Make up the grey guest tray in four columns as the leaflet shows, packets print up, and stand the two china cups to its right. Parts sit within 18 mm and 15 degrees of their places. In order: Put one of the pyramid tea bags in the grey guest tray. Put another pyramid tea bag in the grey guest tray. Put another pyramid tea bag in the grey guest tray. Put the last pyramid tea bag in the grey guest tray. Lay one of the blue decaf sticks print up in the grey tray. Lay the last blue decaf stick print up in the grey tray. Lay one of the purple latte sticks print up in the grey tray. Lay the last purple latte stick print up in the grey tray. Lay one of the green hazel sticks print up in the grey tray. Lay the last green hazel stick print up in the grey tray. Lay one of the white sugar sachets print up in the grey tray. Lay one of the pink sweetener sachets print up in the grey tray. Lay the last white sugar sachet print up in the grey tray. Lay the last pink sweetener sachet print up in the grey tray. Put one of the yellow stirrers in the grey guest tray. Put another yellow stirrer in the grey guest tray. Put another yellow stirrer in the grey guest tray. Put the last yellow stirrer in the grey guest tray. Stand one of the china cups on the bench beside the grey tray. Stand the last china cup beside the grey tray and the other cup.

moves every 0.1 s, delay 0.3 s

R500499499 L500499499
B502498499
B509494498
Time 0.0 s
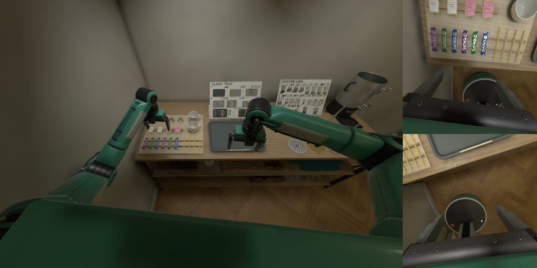C551 R550626334500600500599500490110e635582297 L444644380501600500599499489110e404625303

B518488497
B526482495
B533477492
B540473491
B545469490
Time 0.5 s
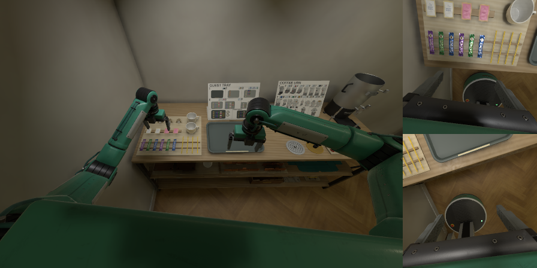C550 R550626335500600500599500490110e636582299 L444644381501600500599499489110e406625305

B549465489
B552464489
B553463488
B554462488
B552463489
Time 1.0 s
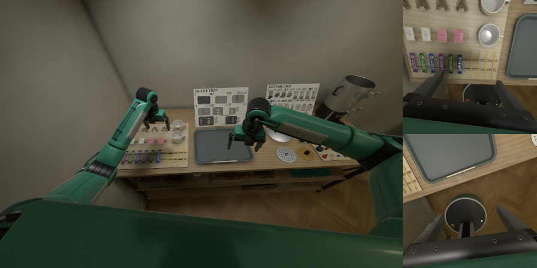C551 R550626334500600500599500490110e633582295 L444644381501600500599499489110e402625300

B549466489
B545469489
B538474491
B532478493
B525483495
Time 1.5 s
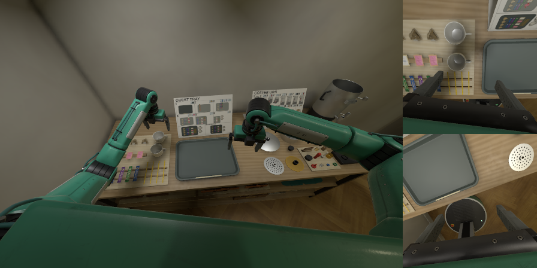C551 R550626334499600500599501490110e632582295 L443644380500600500599500489110e402625300

B515490497
B507496498
hold
hold
hold
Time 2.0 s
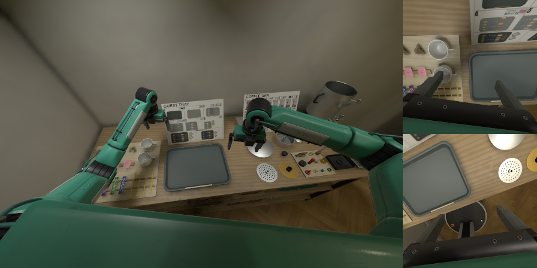C551 R550626333499600500599501490110e634581296 L443644379500600500599500489110e403625301

hold
hold
hold
hold
R509496495
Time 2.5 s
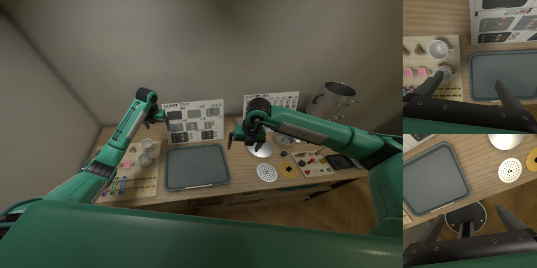C551 R550626334500600500599500490110e635582297 L444644380501600500599499489110e404625303

R521493491
R531490487
R538488484
R542486483
R544485482
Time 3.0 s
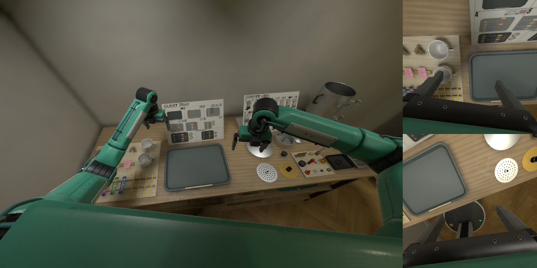C551 R556624331500600500600500490110e639580293 L444644380501600500599499489110e405625303

R545485482
R545486482
R546486482
R546485481
R544485481
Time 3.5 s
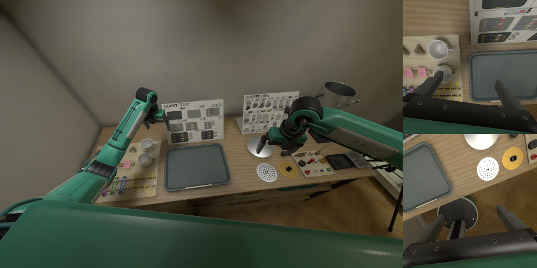C551 R580617323499600501599501490110e655573272 L443644380501600500599499489110e404625303

R545485482
R545485482
R544485482
R545485482
R545485482
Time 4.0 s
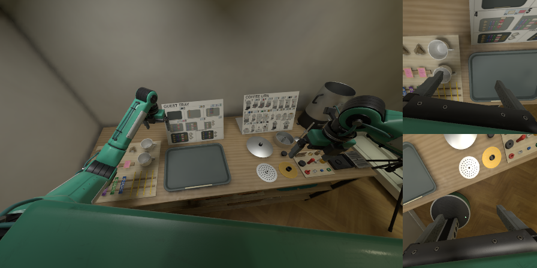C550 R605609313499600501600501490110e665562244 L443644381501600500599499489110e404625303

R542486483
R537488485
R529490487
R521492491
R510495495
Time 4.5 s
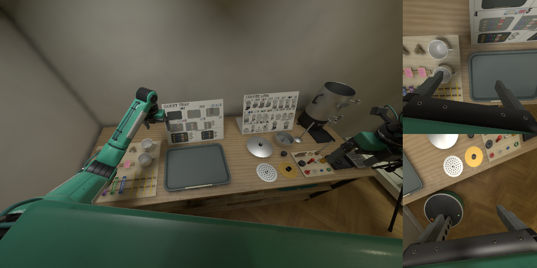C550 R630602304499600501600501490110e665553219 L443644381501600500599499489110e404625304

hold
R499499499
hold
hold
hold
R498499498
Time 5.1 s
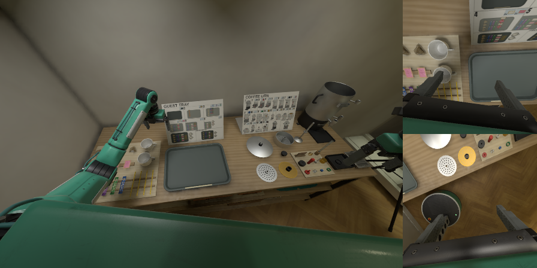C550 R638599301500600500600500490110e664550211 L443644381501600500599499489110e404625304

R498498498
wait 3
L499499500
L498497501500501500500
L497494504501502501500e494491507
L494490508501504502500e488483510
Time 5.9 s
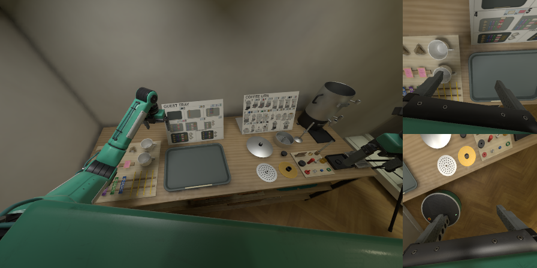C550 R637599300500600500600500490110e664550211 L443644381500600500599499489110e404625304

Re501504503 L491486511501505502500e484477513
L487482512502505503500e481472514
L482480514502505504500e477466514
L476478514501505504500e474460514
L468477513500503504500e471456511
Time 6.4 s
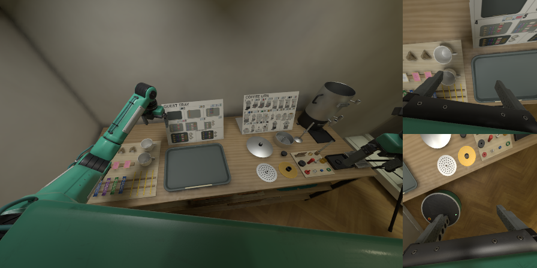C550 R637599300500600500600500490110e664550211 L441639385497600501599503483110e400618308

L461476511499501503500e470453507
L454475509499500503500e469450503
L448474506499498502500e468450497
L442474502499495501500e468450491
L439475498499493500500e470453486
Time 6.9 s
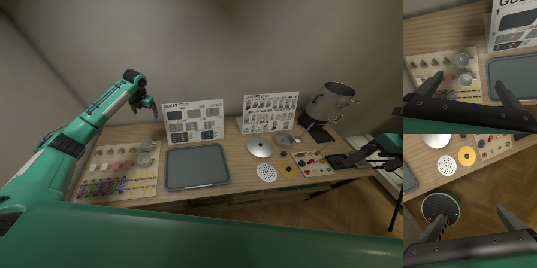C550 R637599300500600500600500490110e664550211 L425627393489599502597511477110e385596313

L437476493500492499500e472459482
L438478489500490497500e474464478
L441480486500490496500e477467477
L447483485501490496500e481476478
L452486484501490496500e483481476
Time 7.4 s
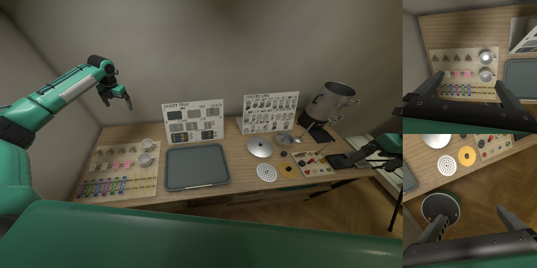C550 R637599300500600500600500490110e664550211 L392614393489599499599511488110e367570307

L460490484501491495500e486485479
L468492486501493496500e489488484
L476494489501495497500e492493488
L485496492501496498500e495496493
Le499498498
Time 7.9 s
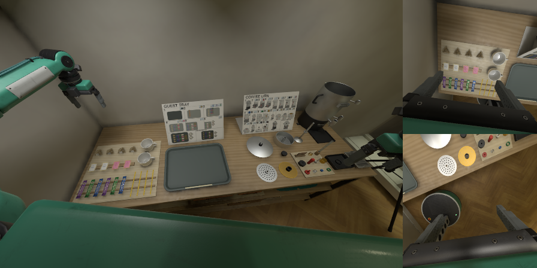C550 R637599300500600500600500490110e665550211 L366607385498600499600502506110e356557294

L499499498
L500499499
hold
hold
hold
hold
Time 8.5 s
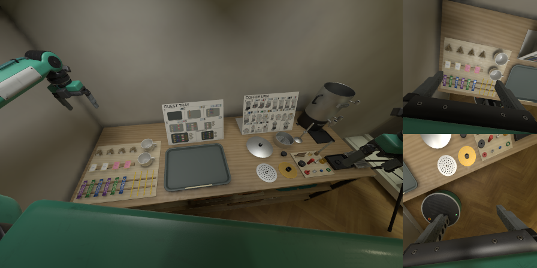C550 R637600300500600500600500490110e665550211 L361607383500600500599500511110e354555289

L501498498
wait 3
R500501498e501506503 L500500499e502501502
R500504499e500509502 L500503499e501504503
R500507499e500510503 L500507499e501508502
R500512498e500514503 L500512499e501513502
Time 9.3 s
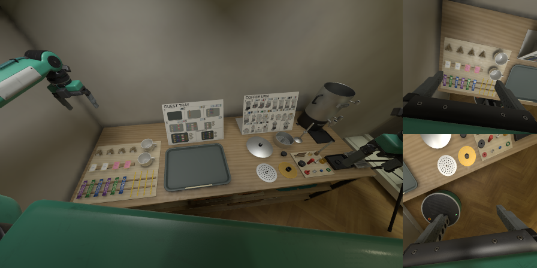C550 R637600300500600500600500490110e665550211 L361606383500600500599500511110e354555289

R500516499e500518503 L500516499e501517502
R500520499e501521503 L500519499e501521502
R500524499e500519502 L500523499e501521502
R500523499e500517502 L500523499e501519502
R500520498e500518502 L500519499e501519502
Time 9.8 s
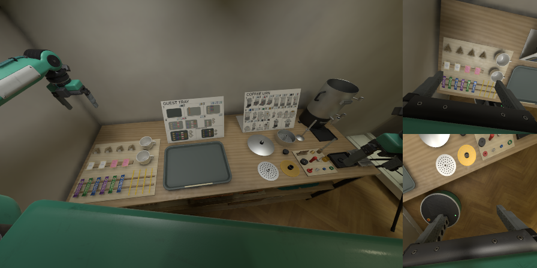C550 R637599300500600500600500490110e665549211 L361606383500600500599500511110e354553289

R500518499500500500500e500520502 L501518498e501519502
R500519499e501522503 L501519498e501521501
R500518499e501521502 L500517499e501520502
R501517499e500518502 L500517499e501518502
R500517499e500517502 L500517499e501517502
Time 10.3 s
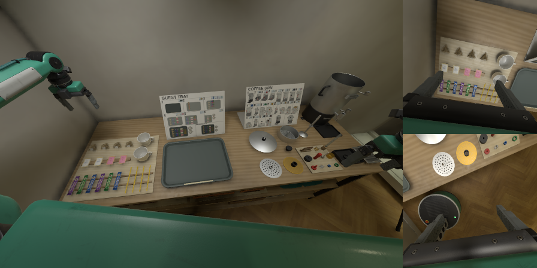C550 R637601300500600500600500490110e665549211 L361607383500600500599500511110e354554289

R500520499e500520502 L500519499e501520502
R500520499e500522502 L500520499e501522502
R500521499e500523502 L500521499e501522502
R500521499e500523502 L500520499e501522502
R500522499e500524502 L500521499e501523502
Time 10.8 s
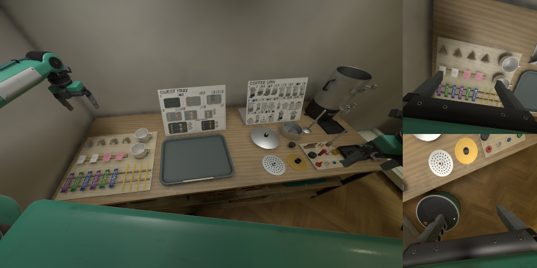C550 R637601300500600500600500490110e665549211 L361607383500600500599500511110e354553289

R500521499e500523502 L500520499e501522502
R500521499e500523502 L500521499e501522502
R500522499e500523501 L500522499e501523502
R500521499e500524502 L500521499e501523502
R500521499e500524502 L500520499e501523502
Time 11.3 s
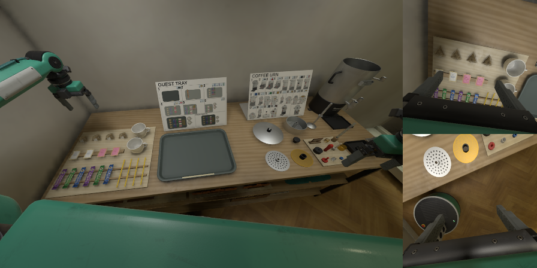C550 R637600300500600500600500490110e665549211 L361607383500600500599500511110e354553289

R500522499e500523502 L500521499e501523502
R500522499e500523501 L500522499e501522502
R500521499e500523501 L501521499e501522502
R500521499e500523501 L501520499e501523502
R501520499e500523502 L500519499e501522502
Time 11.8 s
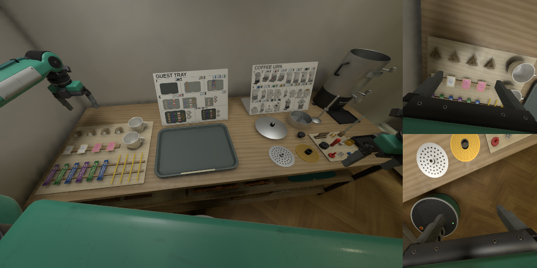C550 R637600301500600500600500490110e665549211 L361607383500600500599500511110e354553289

R501515499e500523502 L500515499e501520502
R500511499e500516503 L500510499e500514502
R499507499e500508503 L500506499e500508502
R500502499e500502502 L500502499e500502502
Re500501502 Le500500502
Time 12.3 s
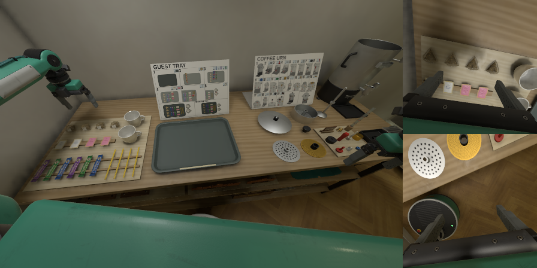C550 R637598300500600500600500490110e665549211 L361605383500600500599500511110e354553289

hold
hold
L501501499500500500460
L503508498500500500460
L506516498500500500465
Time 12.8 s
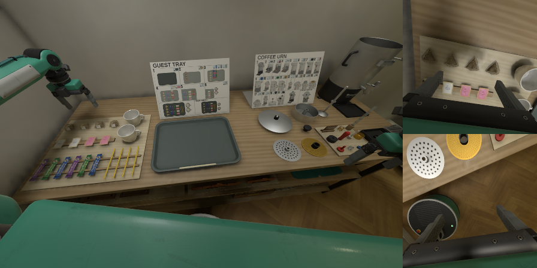C550 R637599301500600500600500490110e665550212 L361605383500600500599500511110e354554289

L505521498
L504522498
L502522499
L502522499
L501522499
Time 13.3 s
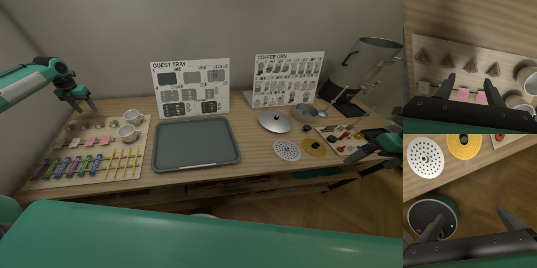C550 R637599301500600500600500490110e665550212 L363613382500600500599500511060e353556289

L501523499
L500523499
L500522499
L500521499
L500520499
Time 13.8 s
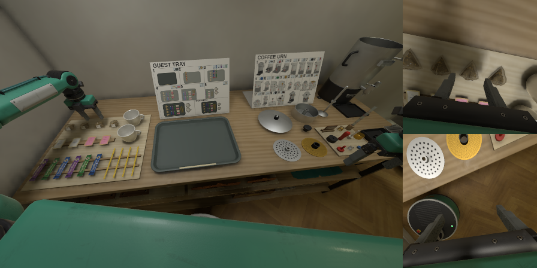C550 R637599301500600500600500490110e665550212 L364626382500600500599500511060e354559290

L500516499
L500509499500501500469
L500504499
hold
hold
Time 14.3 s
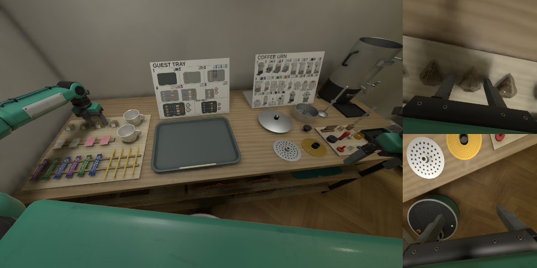C550 R637599300500600500600500490110e665550211 L364636382500600500599500511058e355563291

hold
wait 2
L500498499
L500496499
L500488500
L502479499
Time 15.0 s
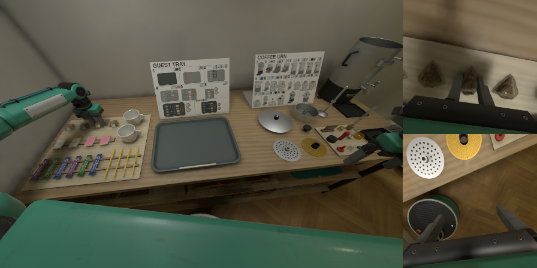C550 R637599301500600500600500490110e665550212 L364637382500600500599500510029e355563291

L510473497e498490497
L520470494
L529474492
L535480492
L532487492
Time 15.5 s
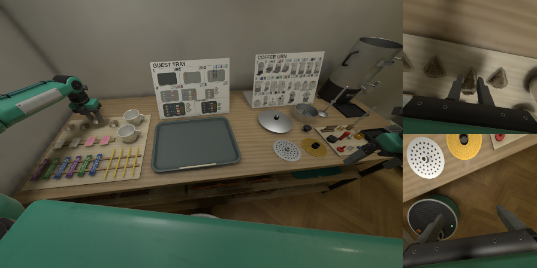C550 R637599301500600500600500490110e665550211 L367628382500600500599500510029e354561290

L525492493
L514496496
L505498498
hold
hold
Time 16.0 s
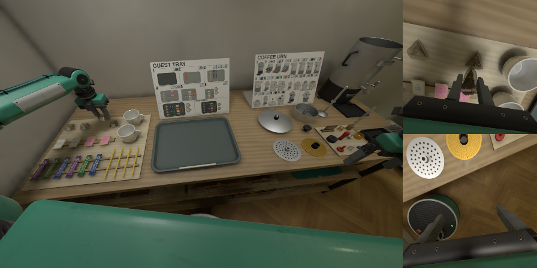C550 R637599301500600500600500490110e665550212 L382619378500600500599500510029e353558289

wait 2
L511498497500506500500
L522496494500512500500
L529496493500515500500
L532497492500517500500e503497506
L532498491500518500500e504496508
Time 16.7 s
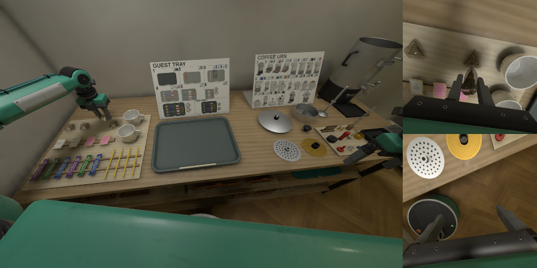C550 R637599301500600500600500490110e665550212 L385619377500600500600500506029e354558289

L532498492500518499500
L532499492500518499500
L532499492500518500500
L532499491500518500500
L532499491500518500500
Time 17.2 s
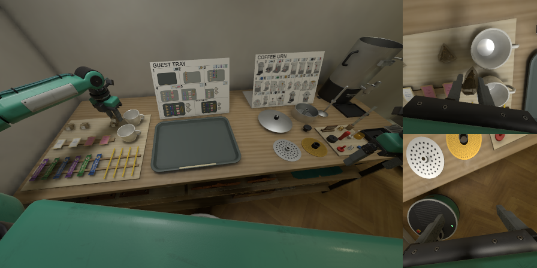C550 R637599300500600500600500490110e664550212 L401618373500600500597500475029e355557292

L532499491500518500500
L531499492500518499500
L531499492500518499500e510497515
Re501504502 L532499492500518500500e511498516
L532499492500517500500e511501515
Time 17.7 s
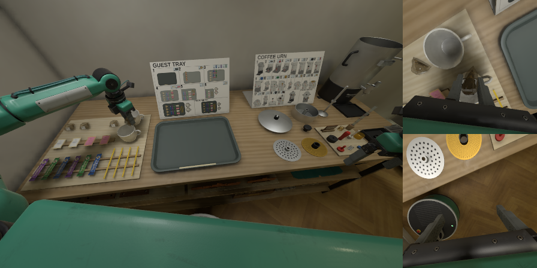C550 R637599301500600500600500490110e664550212 L419618368499600500582500443029e358558298

L532500491500517500500e512500516
Re500498501 L532500491500518499500
L531501492500518499500
L531503492500518500500
L530507492500517500500
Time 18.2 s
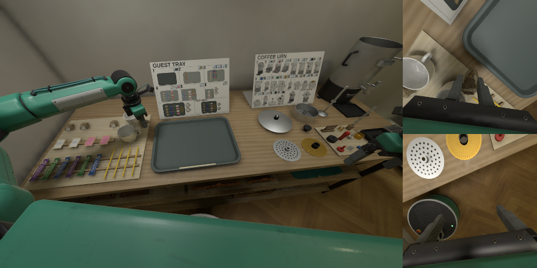C550 R637598301500600500600500490110e665551212 L437618364500600500558500419029e364557305

L529511492500517500500
R499499499 L527515492500517500500
L523522494500514499500
L519527495500510499500
L511528496500505500500
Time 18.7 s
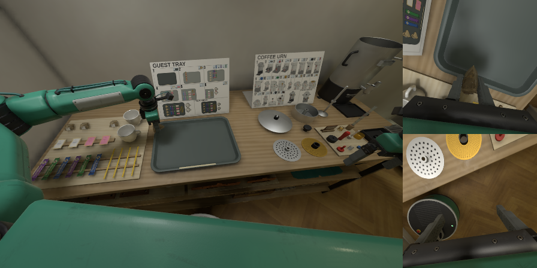C550 R637599300500600500600500490110e664550211 L454621360500600500528500404029e372559314

L503524498
L499517499
L498511499
L499505500
hold
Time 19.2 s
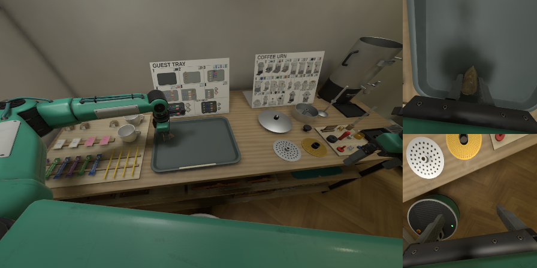C550 R637599300500600500600500490110e664550211 L462635358500600500512500401029e378566319

hold
hold
hold
L499499499
L498499499
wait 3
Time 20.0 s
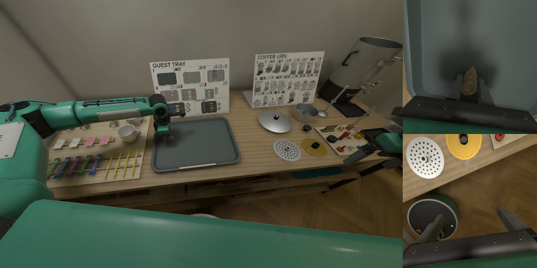C550 R637599300500600500600500490110e664550211 L462638358500600500513500401029e378568319

L499500500500501500519
hold
L500499499
hold
L499498499
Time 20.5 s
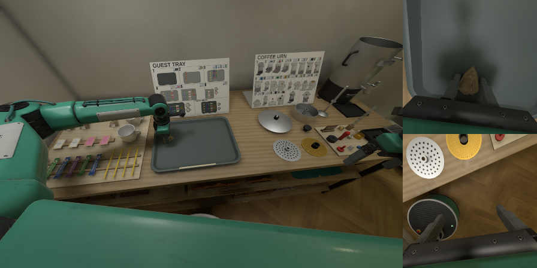C550 R637599300500600500600500490110e664550211 L462638358500600500512500401048e378568319

L499496500
L499490500
L500482499
L497475500500497500500
L491470502500492500500
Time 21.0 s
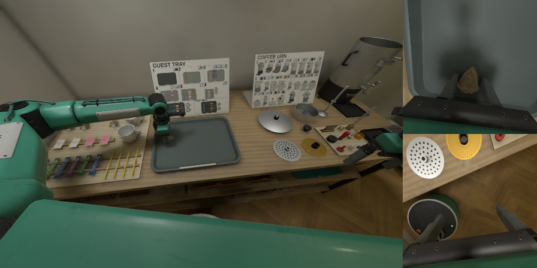C550 R637599300500600500600500490110e664550211 L462637358500600500512500401048e378567319

L484470504500487500500e490484493
L478475506500484500500
L472482508500483500500
L469490509500483500500
L467496509500482500512
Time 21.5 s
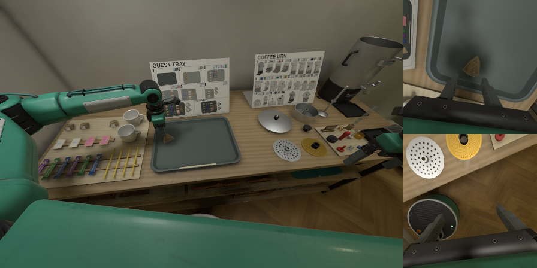C550 R637599300500600500600500490110e664550211 L457623360500600500526500403048e375561317

L467499509500482500500
L466499510500482500500
L467499510500482500500
L467499510500482500500
L466500510500482500500e491496489
